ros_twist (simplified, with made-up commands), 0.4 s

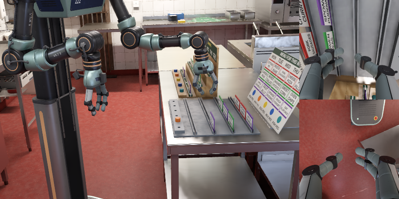R 273 -238 170, 0 0 -100, -2 100 0, 26, tips 0 -22 146, 12 21 147, -12 21 147. L 541 257 103, 15 5 -99, -94 -30 -16, 22, tips 0 20 146, 12 -19 147, -12 -19 147. Base. Camera 883 -1140 594, -38 86 -35, 92 40 -4

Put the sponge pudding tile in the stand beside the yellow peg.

right_twist: {linear: {x: 0.002, y: -0.004, z: -0.002}, angular: {x: 0.00, y: 0.00, z: 0.00}}
right_gripper: {position: 0.026}
right_thumb: {thumb_x: 0.000, thumb_y: 0.000, thumb_z: 0.000}
right_index: {index_x: 0.000, index_y: 0.000, index_z: 0.000}
right_middle: {middle_x: 0.000, middle_y: 0.000, middle_z: 0.000}
left_twist: {linear: {x: 0.004, y: -0.005, z: -0.001}, angular: {x: 0.00, y: 0.00, z: 0.00}}
left_gripper: {position: 0.022}
left_thumb: {thumb_x: 0.000, thumb_y: 0.000, thumb_z: 0.000}
left_index: {index_x: 0.000, index_y: 0.000, index_z: 0.000}
left_middle: {middle_x: 0.000, middle_y: 0.000, middle_z: 0.000}
cmd_vel: {linear: {x: 0.151, y: -0.148}, angular: {z: 0.120}}
